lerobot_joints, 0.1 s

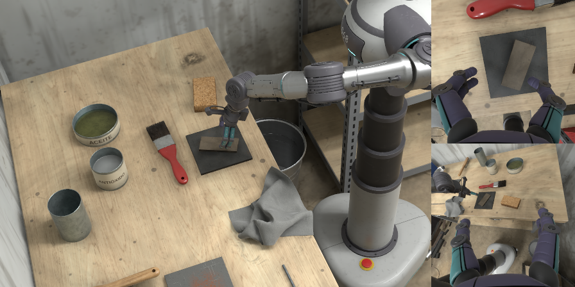R joints 153 110 81 144 -78 -85 125, 237 -271 313, 75 27 -60, 19 -96 -19, 83, tips 0 -50 96, 8 49 97, -8 49 97. L joints 100 1 52 63 100 48 -40, 463 11 80, 36 -6 -93, -23 -97 -2, 62, tips 0 37 91, 8 -36 92, -8 -36 91. Torso joints 423. Camera 730 1176 1436, -14 -64 -76, -95 31 -9
{"right_j1.pos": 152.7, "right_j2.pos": 109.9, "right_j3.pos": 81.5, "right_j4.pos": 143.8, "right_j5.pos": -77.8, "right_j6.pos": -85.5, "right_j7.pos": 125.5, "right_grip.pos": 100, "right_thumb_x.pos": 0.0, "right_thumb_y.pos": -49.8, "right_thumb_z.pos": 96.1, "right_index_x.pos": 7.6, "right_index_y.pos": 49.0, "right_index_z.pos": 96.9, "right_middle_x.pos": -7.6, "right_middle_y.pos": 49.0, "right_middle_z.pos": 96.9, "left_j1.pos": 100.1, "left_j2.pos": 0.8, "left_j3.pos": 52.2, "left_j4.pos": 63.3, "left_j5.pos": 99.7, "left_j6.pos": 48.2, "left_j7.pos": -40.5, "left_grip.pos": 75, "left_thumb_x.pos": 0.0, "left_thumb_y.pos": 36.9, "left_thumb_z.pos": 91.1, "left_index_x.pos": 7.6, "left_index_y.pos": -36.4, "left_index_z.pos": 91.8, "left_middle_x.pos": -7.6, "left_middle_y.pos": -36.4, "left_middle_z.pos": 91.5, "t1.pos": 422.9}

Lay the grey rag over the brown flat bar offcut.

{"right_j1.pos": 152.8, "right_j2.pos": 109.8, "right_j3.pos": 81.5, "right_j4.pos": 143.7, "right_j5.pos": -77.7, "right_j6.pos": -85.5, "right_j7.pos": 125.5, "right_grip.pos": 100, "right_thumb_x.pos": 0.0, "right_thumb_y.pos": -49.8, "right_thumb_z.pos": 96.1, "right_index_x.pos": 7.6, "right_index_y.pos": 49.0, "right_index_z.pos": 96.9, "right_middle_x.pos": -7.6, "right_middle_y.pos": 49.0, "right_middle_z.pos": 96.9, "left_j1.pos": 108.3, "left_j2.pos": 9.7, "left_j3.pos": 47.3, "left_j4.pos": 79.8, "left_j5.pos": 96.0, "left_j6.pos": 45.4, "left_j7.pos": -27.1, "left_grip.pos": 74, "left_thumb_x.pos": 0.0, "left_thumb_y.pos": 37.3, "left_thumb_z.pos": 90.7, "left_index_x.pos": 7.6, "left_index_y.pos": -35.8, "left_index_z.pos": 92.0, "left_middle_x.pos": -7.6, "left_middle_y.pos": -36.4, "left_middle_z.pos": 91.9, "t1.pos": 422.3}
